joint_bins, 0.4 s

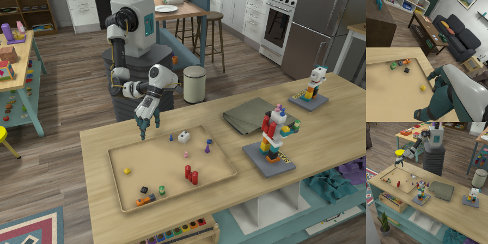R joints 27 38 93 -6 -112 77, 432 -561 182, 3 -6 -100, -7 -100 6, 53, tips 15 1 125, 15 93 125, 6 43 74, -10 40 66, -22 39 60. Torso joints 349. Base. Camera 912 -1183 833, -37 69 -62, 88 47 -1

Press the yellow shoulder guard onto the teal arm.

127 129 128 129 128 129 141 128 128 128 128 128 128 128 128 128 128 128 128 128 128 128 128 125 127 125
